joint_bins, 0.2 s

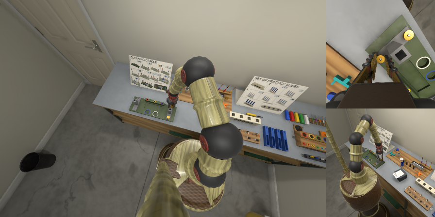R joints -32 29 41 92 0 18 160, 463 270 51, 0 0 -100, -79 61 0, 25. Torso joints 404. Base. Camera 34 215 1010, 37 12 -92, 31 -95 0

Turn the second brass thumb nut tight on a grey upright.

128 128 128 128 128 128 137 78 128 128 128 128
